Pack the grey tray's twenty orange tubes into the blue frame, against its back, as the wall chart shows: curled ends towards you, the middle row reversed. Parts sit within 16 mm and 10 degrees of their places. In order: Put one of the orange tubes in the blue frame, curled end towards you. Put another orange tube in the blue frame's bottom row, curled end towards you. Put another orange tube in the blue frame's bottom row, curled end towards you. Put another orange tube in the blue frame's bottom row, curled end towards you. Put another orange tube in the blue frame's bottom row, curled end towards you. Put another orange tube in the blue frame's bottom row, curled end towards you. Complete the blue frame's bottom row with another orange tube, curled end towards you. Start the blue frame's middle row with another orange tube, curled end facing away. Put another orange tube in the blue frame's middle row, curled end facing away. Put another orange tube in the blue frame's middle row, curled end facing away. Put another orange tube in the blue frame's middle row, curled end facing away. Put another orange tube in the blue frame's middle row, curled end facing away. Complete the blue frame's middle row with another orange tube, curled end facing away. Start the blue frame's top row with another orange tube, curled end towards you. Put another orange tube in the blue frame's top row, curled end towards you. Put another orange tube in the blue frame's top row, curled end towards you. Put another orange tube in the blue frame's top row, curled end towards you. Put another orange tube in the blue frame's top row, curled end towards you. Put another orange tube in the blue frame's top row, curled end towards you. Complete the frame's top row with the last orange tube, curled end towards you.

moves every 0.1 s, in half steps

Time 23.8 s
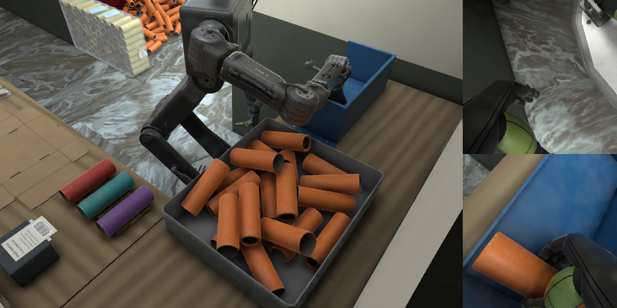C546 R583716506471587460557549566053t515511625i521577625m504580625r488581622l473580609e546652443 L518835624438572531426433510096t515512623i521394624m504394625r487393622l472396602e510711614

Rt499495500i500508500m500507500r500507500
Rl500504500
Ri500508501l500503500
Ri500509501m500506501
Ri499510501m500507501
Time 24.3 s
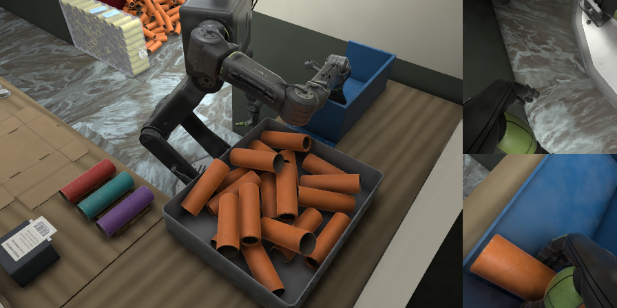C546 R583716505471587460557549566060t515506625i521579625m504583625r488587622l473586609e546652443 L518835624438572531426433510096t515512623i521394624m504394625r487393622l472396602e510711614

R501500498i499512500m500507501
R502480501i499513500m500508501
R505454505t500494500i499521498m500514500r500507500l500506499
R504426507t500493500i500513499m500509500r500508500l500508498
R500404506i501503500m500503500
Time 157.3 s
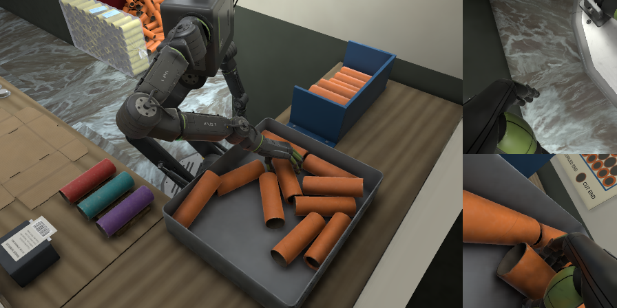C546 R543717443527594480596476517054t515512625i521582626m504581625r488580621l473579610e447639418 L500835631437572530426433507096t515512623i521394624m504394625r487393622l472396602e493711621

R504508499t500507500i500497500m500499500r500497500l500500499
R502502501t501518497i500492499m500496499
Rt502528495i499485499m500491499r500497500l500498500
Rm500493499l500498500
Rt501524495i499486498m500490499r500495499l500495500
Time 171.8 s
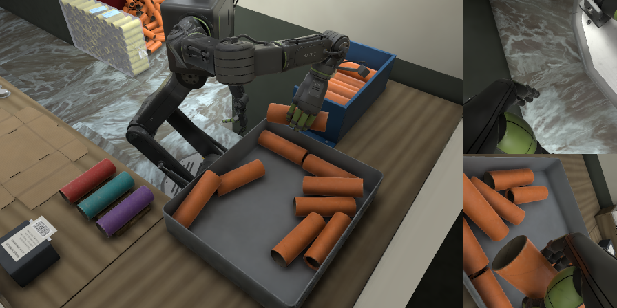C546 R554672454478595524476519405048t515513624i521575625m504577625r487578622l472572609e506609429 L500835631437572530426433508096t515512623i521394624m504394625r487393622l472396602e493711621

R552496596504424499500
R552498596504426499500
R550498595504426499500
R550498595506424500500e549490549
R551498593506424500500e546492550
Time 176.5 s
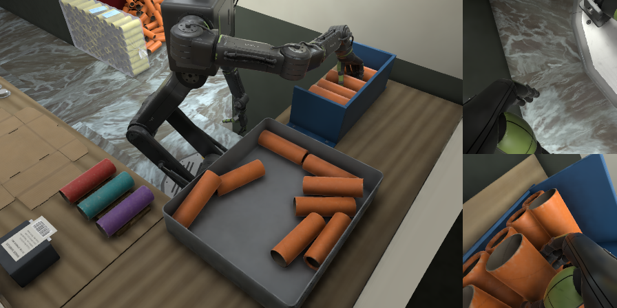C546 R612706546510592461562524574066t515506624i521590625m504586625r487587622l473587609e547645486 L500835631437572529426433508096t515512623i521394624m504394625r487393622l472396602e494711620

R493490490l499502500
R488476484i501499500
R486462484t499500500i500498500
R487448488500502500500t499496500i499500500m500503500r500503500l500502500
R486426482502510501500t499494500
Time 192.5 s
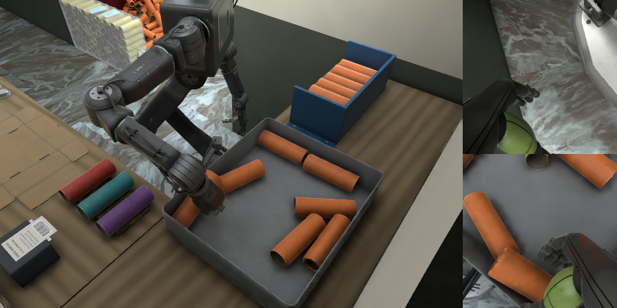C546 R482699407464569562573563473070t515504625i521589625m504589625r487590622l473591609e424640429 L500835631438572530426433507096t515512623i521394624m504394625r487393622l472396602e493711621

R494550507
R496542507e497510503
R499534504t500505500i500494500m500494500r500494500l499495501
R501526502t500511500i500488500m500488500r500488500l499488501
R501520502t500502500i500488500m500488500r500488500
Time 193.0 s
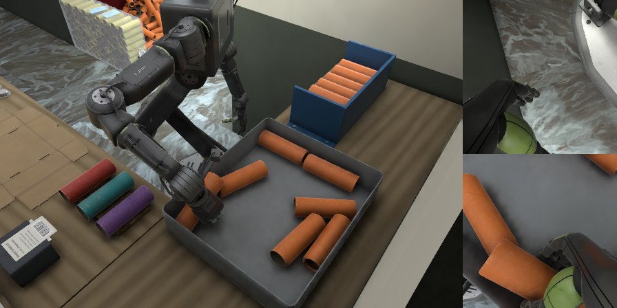C546 R481710408464569562573563473056t515510625i521581625m504581626r487581622l473581611e424641429 L500835631438572530426433508096t515512623i521394624m504394625r487393622l472396602e493711621

R502512501t500506500i500498500m500499500r500495500l500496499
R504504501t501516498i500494499m500498499r500497500l500499499
R504500501t500503500i500498500m500498500r500499500
Rt500503500
Rt500503500i500497500m500498500r500495500l500496500
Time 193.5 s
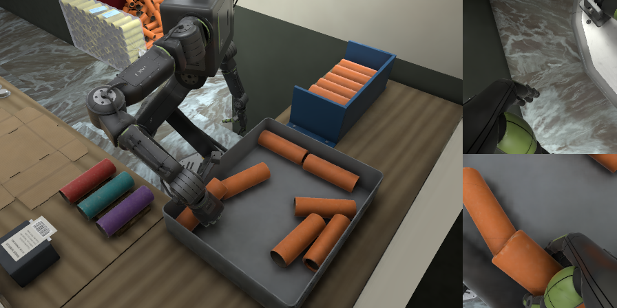C546 R481711408464569562573563473045t515517624i520576625m504577625r487577622l473578609e424641429 L500835631438572530426433507096t515512623i521394624m504394625r487393622l472396602e493711621

Rt500511498i500494499m500497499r500500499l500501500
Rt500509498r500495500l500495500
Rt500506499i500496500m500498500r500499500l500495500
Rt500502500i500497500r500499500l500498500
Rt499502500m500500501r500499500l500501500
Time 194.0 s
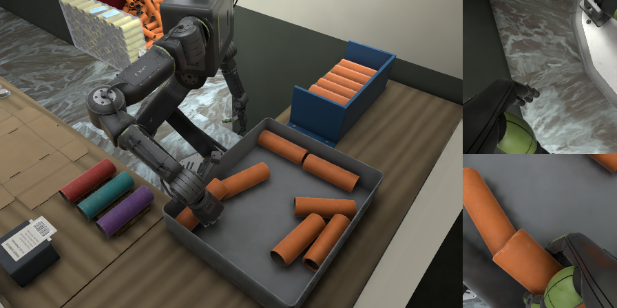C546 R481711408464569562573562473041t516519624i520575625m504574625r487575622l472575609e424641429 L500835631438572530426433507096t515512623i521394624m504394625r487393622l472396602e493711621

Rt499502500i501498500m500501500
Rt499501500r500499500l500501500
Ri500499500l500501500
hold
R503482503t500501500
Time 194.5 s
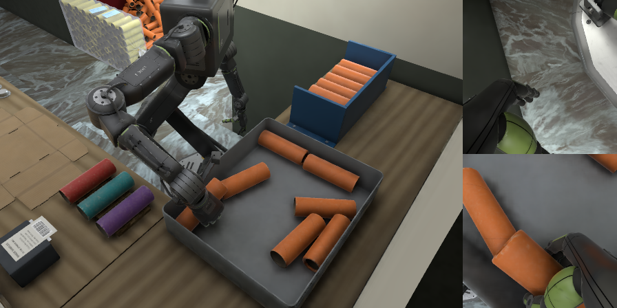C546 R481711408464569562573563473042t515518624i521575625m504575625r487574622l472577609e424641429 L500835631438572530426433507096t515512623i521394624m504394625r487393622l472396602e493711621

R505458505l500501500
R517436519499494502500
R537424539497484503500
R555420557496474505500t500501500l500501500e520498487
R568420569496468505500
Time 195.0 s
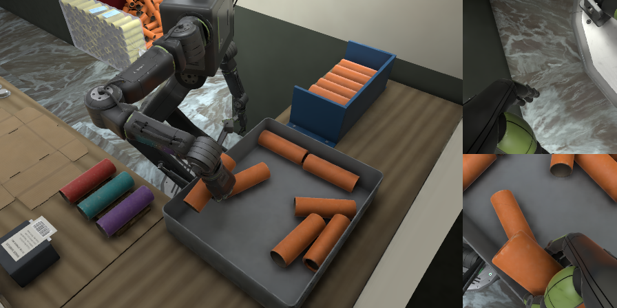C546 R489692417454570555575563482043t515517624i521575625m504575625r487574622l472578609e425640428 L500835631438572530426433508096t515512623i521394624m504394625r487393622l472396602e493711620

R576430575495466505500
R581440583495464505500l500501500
R581452587495462505500
R585466590495460503500
R588478595495458503500l500501500
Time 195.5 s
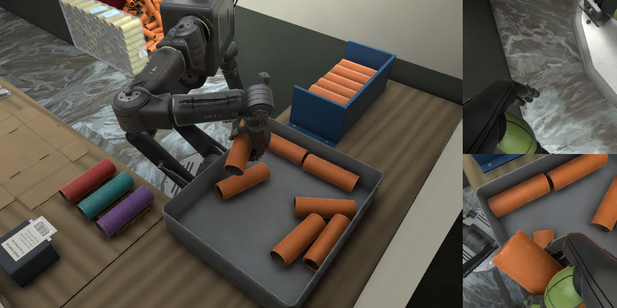C546 R510679439436571530575566506043t515517624i521575625m504575625r487574622l472579609e445635419 L500835631438572530426433508096t515512623i521394624m504394625r487393622l472396602e494711620

R589484596493458502500
R588486595491458502500l500501500
R587486597492458500500l500501500
R585486597494460500500e645470516
R585486599494458500500l500501500e649464533
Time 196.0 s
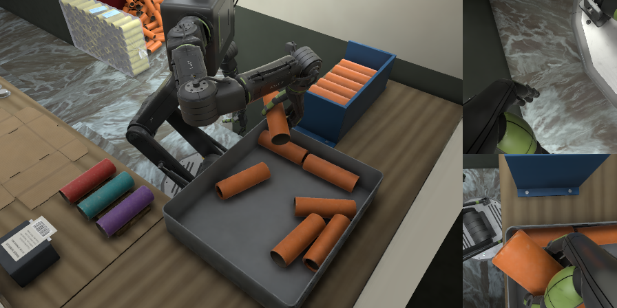C546 R534676464429571497567568530043t515517624i521575625m504575625r487574622l473581610e484628417 L500835631437572530426433507096t515512623i521394624m504394625r487393622l472396602e494711620

R583484596492458498500l500501500
R581486596492460498500
R581486596493460496500l500502500
R581486596493458496500
R579486595493458494500
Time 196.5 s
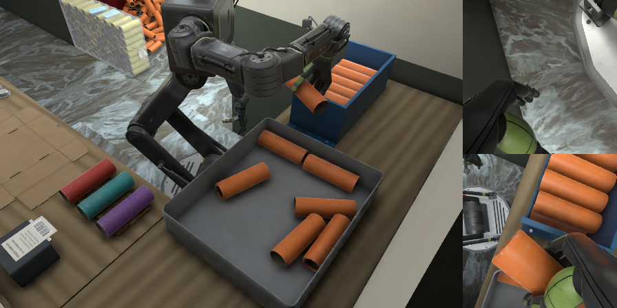C546 R557673489439570465552570549043t515517624i521575625m504575625r487574622l473583610e520622435 L500835631437572529426433508096t515512623i521394624m504394625r487393622l472396602e493711621

R577488594493458494500l500501500e593482605
R573488589493460494500l500501500e575480604
R567488581493464494500l500501500
R551490562495472495500l500501500
R536492541499478496500
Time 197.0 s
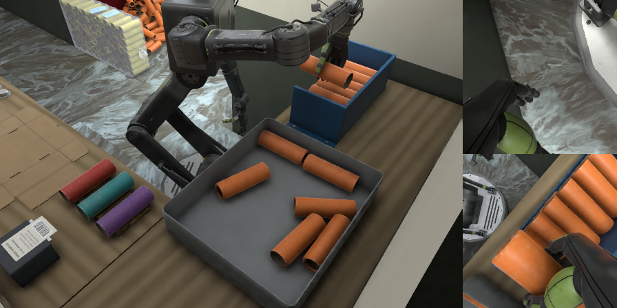C546 R575670510457570443537571560043t515517624i521575625m504575625r487574622l472585610e540619463 L500835631437572529426433508096t515512623i521394624m504394625r487393622l472396602e493711621

R517494519l500501500
R505496504501496498500
R499498498l500501500
hold
Rl500501500
hold
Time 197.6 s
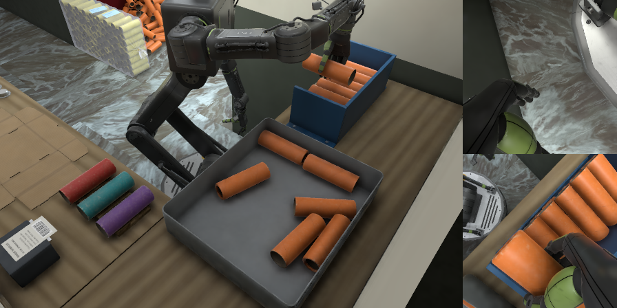C546 R577670512459571442535571561043t515517624i521575625m504575625r487574622l472587609e542619467 L500835631437572529426433508096t515512623i521394624m504394625r487393622l472396602e493711621

R497498497
R495498496l500501500
R493498496
hold
Rl500501500
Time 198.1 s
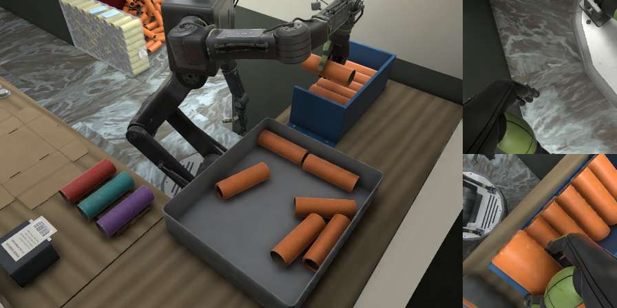C546 R576670511459571442536571561043t515517624i521575625m504575625r487574622l472589609e541619466 L500835631437572529426433508096t515512623i521394624m504394625r487393622l472396602e493711621

hold
R499498498
R498510491t500501500i500499500
R499528481500502500500t500499500i500501500r500501500
R501544475t500497500i500503500m500503500r500503500l500502499
R501552473t500497500i500503500r500503500l500501500
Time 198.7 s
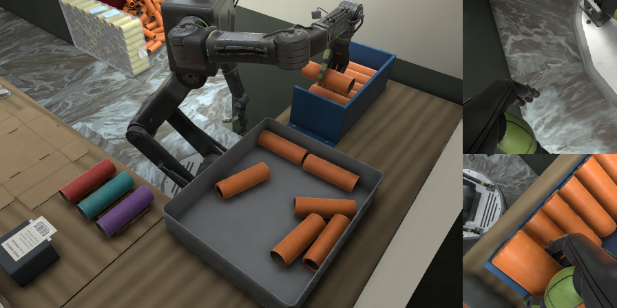C546 R577677508459570442536571561046t515515624i521577625m504577625r487576622l472589609e541622464 L500835631437572529426433508096t515512623i521394624m504394625r487393622l472396602e493711621

R503552476t500498500m500503500l499500500
R501546482i500501500r500501500l500495500e497518489
R500536485l500492500
R497524489t500498500i500502500m500502500r500502500l499498500
R496514493t500493500i500509500m500508500r500509500l500505500
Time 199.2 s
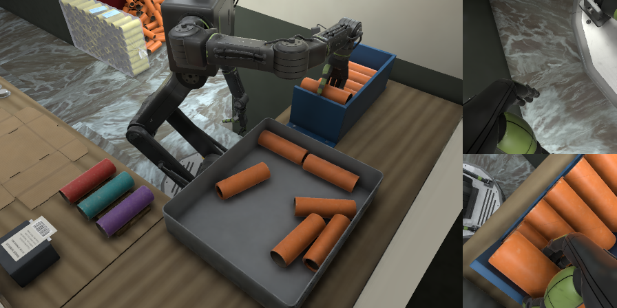C546 R577687504459571442536571561053t515512624i521580625m504580625r487579622l472584610e540627461 L500835631437572529426433508096t515512623i521394624m504394625r487393622l472396602e493711621

R497508495t500493500i500510500
Rt500495500
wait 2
Rm500502501l500501500
Rt500501500m500503501
R499500498
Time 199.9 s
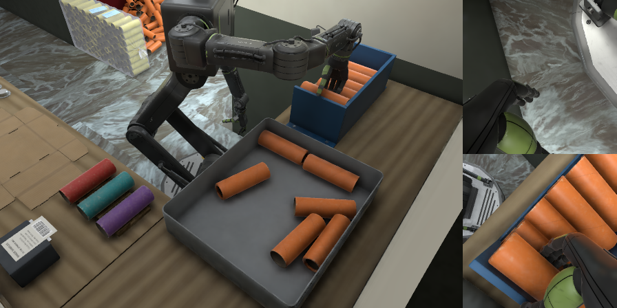C546 R577688503459571442536570561065t515506624i521586626m504585625r487587622l473588609e540628460 L500835631437572529426433508096t515512623i521394624m504394625r487393622l472396602e493711621

R501482502t500502500
R503462511501502498500
R501468540511504491500t500501500i500499500
R495488571522504481500i500498500m500499500
R488506594532506474500i500498500e498510493
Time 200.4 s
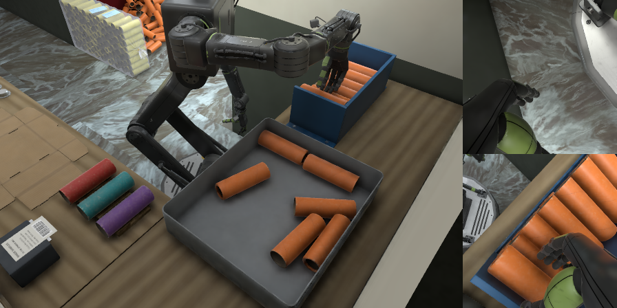C546 R578683512463578449542563566066t515507624i521588625m504588626r487587622l473588610e540626461 L500835631437572529426433508096t515512623i521394624m504394625r487393622l472396602e493711621

R485514606540508470500e497516489
R483516612543508466500i500499500
R485516614543508464500
R484528608541508466500
R485540598538506469500
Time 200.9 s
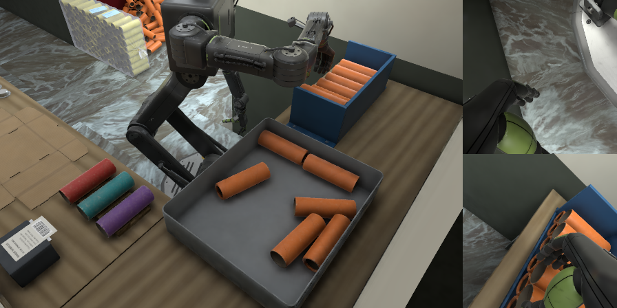C546 R575689544488598485560519578064t515507624i521586625m504587626r487587622l473588610e540634460 L500835631437572529426433508096t515512623i521394624m504394625r487393622l472396602e494711620

R486562573527504478500
R491580541516502488500
R498580516508502492500e496554507
R502568501
R509542490502500499500
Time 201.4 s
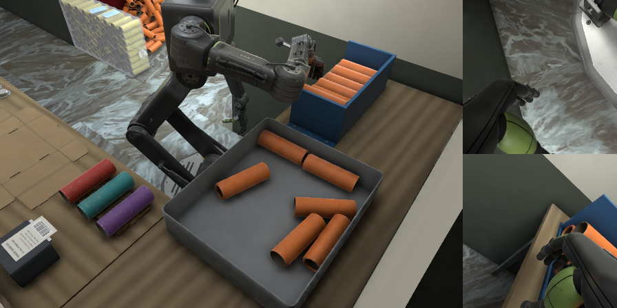C546 R574708555500600499563501578064t515507624i521586625m504587626r487587622l473588610e540649463 L500835631437572529426433508096t515512623i521394624m504394625r487393622l472396602e493711621

R517516484
R514502485
hold
Rl499502499
hold
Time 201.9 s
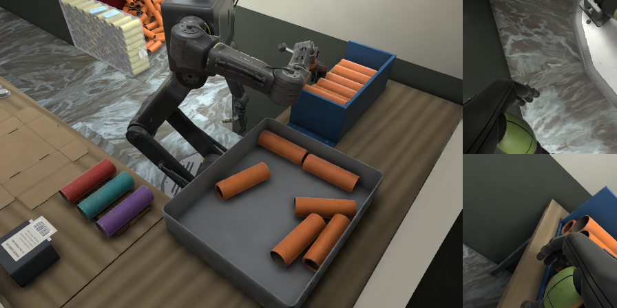C546 R577711553500600500563500578064t515507624i521586625m504587626r487587622l473588610e539650462 L500835631437572529426433508096t515512623i521394624m504394625r487393622l472396602e493711621

R499494498
R491478504l499504499
R481458507t500495500i500505500m500504499r500505500l500504499
R473436492500494500500t500492500i500508500m500507499r500508500l500508497
R467418468502488501500
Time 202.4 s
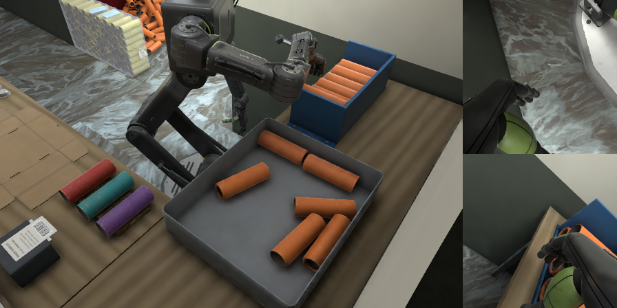C546 R573700553500600500560500580075t515502624i521592626m504592625r487593622l473592608e539645460 L500835631437572529426433508096t515512623i521394624m504394625r487393622l472396602e493711621

R462412444501482502500m500504500e473440441
R458408428503478505500l499503499e458438426
R454416419503476505500
R451428409503474505500
R447446400502470507500
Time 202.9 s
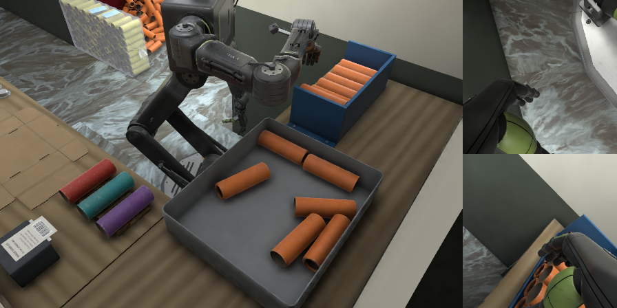C546 R561679531497600502542500591080t515499624i521594625m504594625r487595622l472596607e527633440 L500835631437572529426433508096t515512623i521394624m504394625r487393622l472396602e494711620

R443464393500468506500
R442482390500468506500
R442494388500468506500
R442500388500466508500
R442500390500466508500e414504459
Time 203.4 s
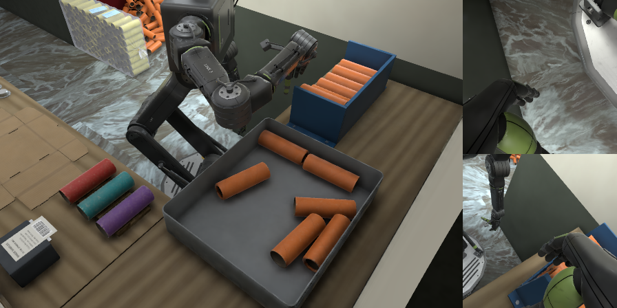C546 R545675501491600501513500599080t515499624i521594625m504594625r487595622l472596607e502636422 L500835631437572529426433508096t515512623i521394624m504394625r487393622l472396602e494711620

R442500388500466508500e414500467
R442502390500466508500e420500473
R442508388500466508500
R442512390498468508500
R443518391496468507500
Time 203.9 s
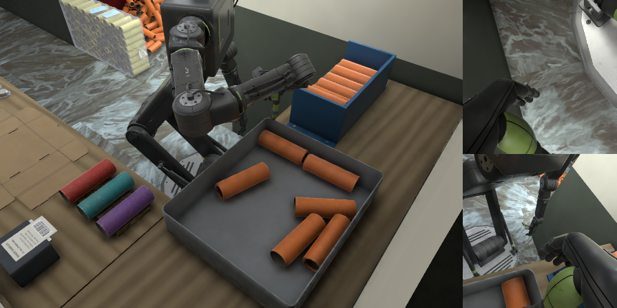C546 R529677471486599498483500598080t515499624i521594625m504594625r487595622l472596607e480636416 L500835631437572530426433507096t515512623i521394624m504394625r487393622l472396602e493711621

R443526391496468507500
R444532395498468508500
R444536395498468508500
R450536403496470505500
R454534412496474505500
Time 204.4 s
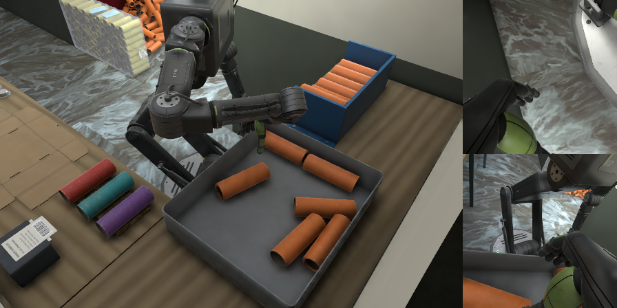C546 R515686443483598492455500590080t515499624i521594625m504594625r487595622l472596607e466636415 L500835631438572530426433507096t515512623i521394624m504394625r487393622l472396602e493711621

R465526432496480505500
R476518454497486503500
R488510476497492503500
hold
hold
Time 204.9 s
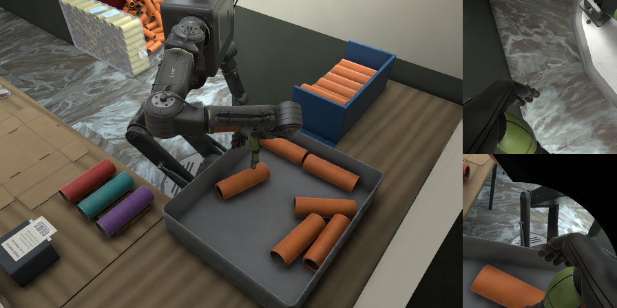C546 R510689434482598489448500585080t515499624i521594625m504594625r487595622l472596607e463636415 L500835631438572530426433507096t515512623i521394624m504394625r487393622l472396602e493711621

hold
hold
hold
R503498505
R505498505
hold
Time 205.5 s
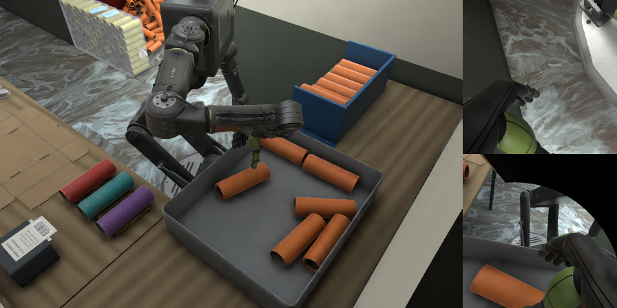C546 R511689434482598489448500585080t515499624i521594625m504594625r487595622l472596607e463636415 L500835631438572530426433507096t515512623i521394624m504394625r487393622l472396602e493711621

hold
hold
R500522500
R502548499
R504572499
R502586499t500505500i500495500m500495500r500496500l500496502
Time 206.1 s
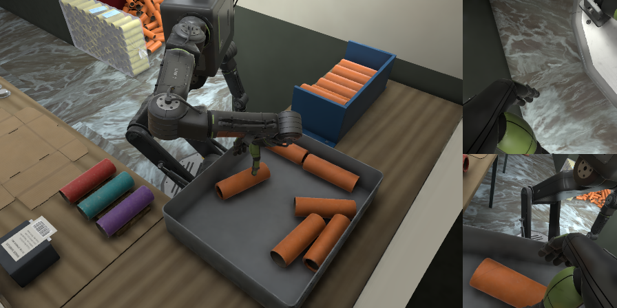C546 R511699434481598489448500585080t515499624i521594625m504594625r487595622l472596607e465638415 L500835631438572530426433507096t515512623i521394624m504394625r487393622l472396602e493711621

R499582498501498498500
R497566497t500510500i500490500m500490500r500491500l500492502e511506499
R495550496t500512500i500488500m500488500r500489500l500489501
R496536499t500512500i500488500m500488500r500489500l500488501
R498520501t500503500i500499500m500499500l500495500
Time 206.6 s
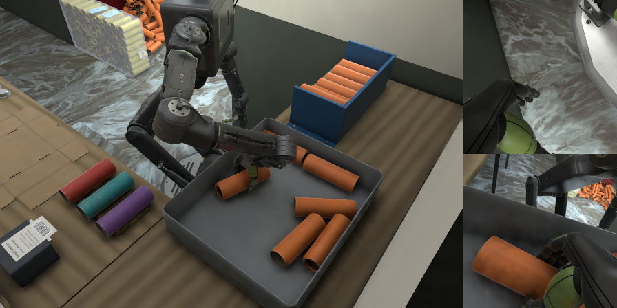C546 R510717433482598489447500585053t515512624i521580625m504580625r487582622l472582609e468641415 L500835631438572530426433507096t515512623i521394624m504394625r487393622l472396602e493711621

R500506500t501511499i500496499m500499499r500495500l500496500
Rt501521497i500491499m500497499
Rt502525495i500487498m500494499
Rt501522496r500496499l500498500
Rt500523495i500483498m500492499r500495499l500497500
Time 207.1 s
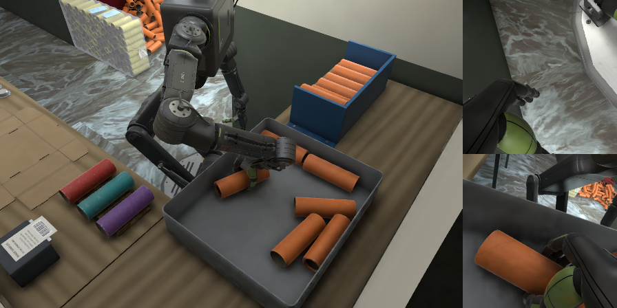C546 R510718433482598489447500585046t516518624i521580625m504579625r487578622l472580609e468641415 L500835631438572530426433507096t515512623i521394624m504394625r487393622l472396602e493711621

R501494502t500521496i500484498
R501474502t499520496i500485498m500494499l501497500
R501448502t499518497i500489499m501496500
R501420504t498515497i500490499r501498500
R501398504t498513498i500491499m500497500
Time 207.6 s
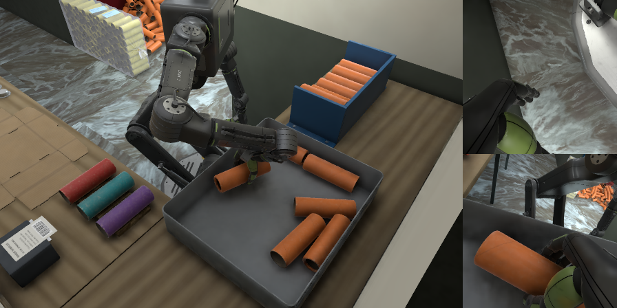C546 R510708433483598489447500585046t516517624i521579625m504577625r487576622l473578609e465639415 L500835631438572530426433507096t515512623i521394624m504394625r487393622l472396602e493711621

R501382504t498512498i500492499
R504378507499502502500t498511498m500498499
R517384519498508501500i500493499
R535392539496516499500t498511499m500499500r500499500
R557422564493524496500t499514498m500498500
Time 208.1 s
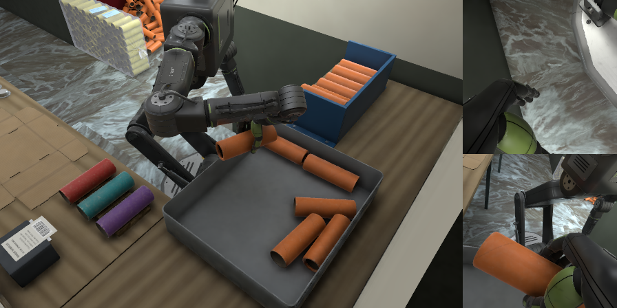C546 R514677437483598488452502588047t515515624i521578625m504577625r488576622l473578609e465635415 L500835631438572530426433507096t515512623i521394624m504394625r487393622l472396602e493711621

R575456581490530497500t499516498i500492500r500498500e565494498
R585480590488536497500i500492499e577494501
R588492593488538497500e579496508
R586498595488536497500t499514498i500492499e584498513
R587500597488538497500t499513498i500493499e589494523
